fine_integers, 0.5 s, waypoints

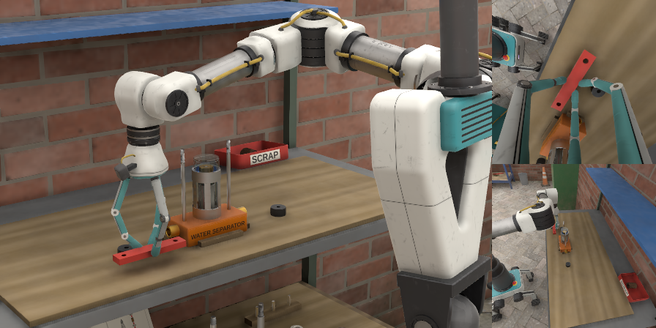R 568 85 50, 0 0 -100, 98 -21 0, 24, tips 0 -24 200, 11 10 199, -13 10 198. Base. Camera -491 1066 637, 61 -74 -29, -77 -64 -1
56835,8485,5025,24472,19677,50,2378,0,-2353,19981,1134,1010,19863,-1265,1004,19817,0,0,0

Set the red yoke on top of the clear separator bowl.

57393,4639,17374,24470,19682,26,927,0,-865,19581,950,-147,19549,-1280,-36,19611,15,1,0
